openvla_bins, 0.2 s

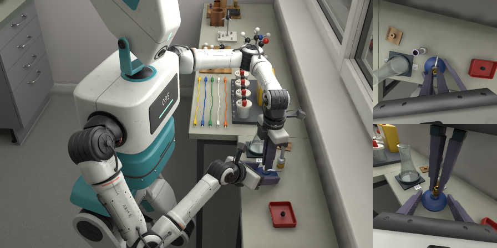R 274 168 1363, 67 9 74, 63 46 -63, 82. L 274 134 1339, 1 80 60, 27 57 -77, 11. Base. Camera 967, -1 -80 -60

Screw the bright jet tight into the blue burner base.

128 128 128 128 128 128 143 128 128 128 129 193 176 0 128 128 128
